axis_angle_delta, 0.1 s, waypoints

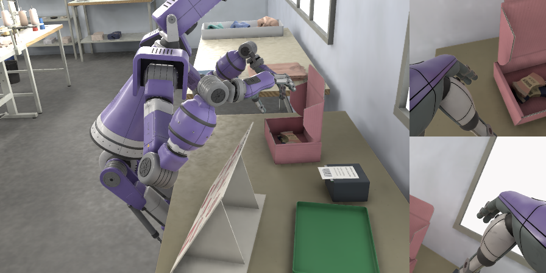R 414 -331 1148, 58 38 -72, 73 13 67, 90, tips 15 -5 125, 21 100 126, 4 99 126, -13 99 122. L 491 212 953, -11 -42 -90, -99 -5 14, 96, tips 15 10 123, 21 -104 125, 4 -105 125, -13 -103 122. Base. Camera 202 -1489 1579, 0 90 -43, 100 -2 -5

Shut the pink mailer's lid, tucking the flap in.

right position: 3.9 8.5 -0.5; rotation: -0.21 0.97 0.11 4.5; gripper: 9.6; thumb: -0.1 -2.7 -1.4; index: 0.0 2.4 -1.4; middle: 0.0 2.9 -1.6; ring: 0.0 2.6 -1.3
left position: 6.2 -0.8 -2.5; rotation: -0.34 0.39 -0.86 12.8; thumb: 0.0 0.1 0.0; index: 0.0 0.0 0.0; middle: 0.0 -0.2 0.0; ring: 0.0 -0.4 0.0
base: 0.0 0.0 0.0
